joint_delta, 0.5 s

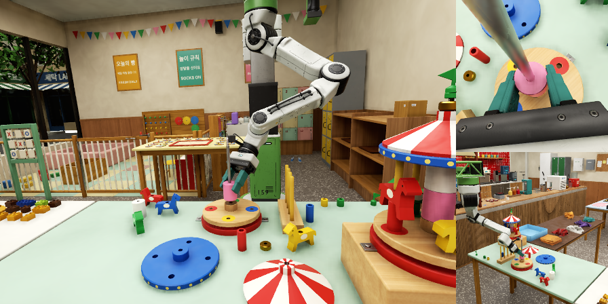R joints -60 61 127 109 -9 -37 123, 733 -110 116, 58 -41 -71, -57 -82 1, 43. Torso joints 608. Base. Camera 1475 7 382, -97 -15 -20, -15 99 -5

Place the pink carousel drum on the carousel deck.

R503487506478514513495511 B500500500
